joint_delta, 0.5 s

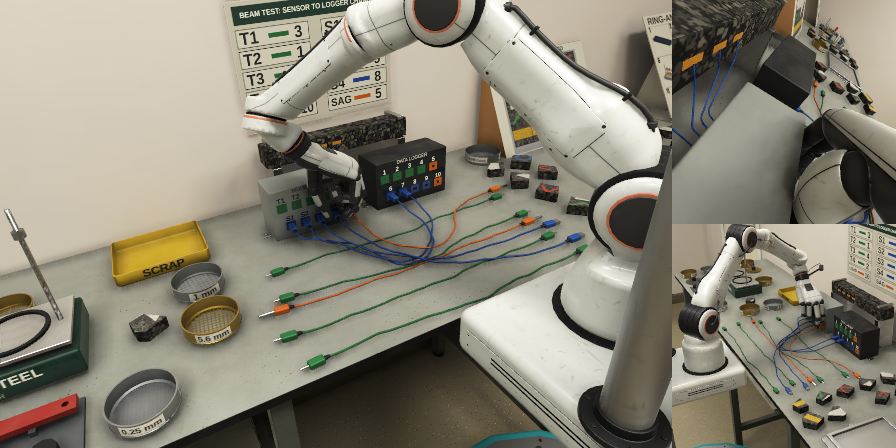R joints -29 42 80 -60 97 108, 632 178 47, 4 0 -100, -10 -100 -1, 16, tips 21 50 176, 33 86 178, 9 87 178, -14 57 91, -31 56 82. Torso joints 468. Base. Camera -234 552 539, 80 -34 -49, -44 -90 -9

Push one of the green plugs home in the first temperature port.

R476433562488466463506t500495500i500500500m500500500r500500503l500500502 B500500500
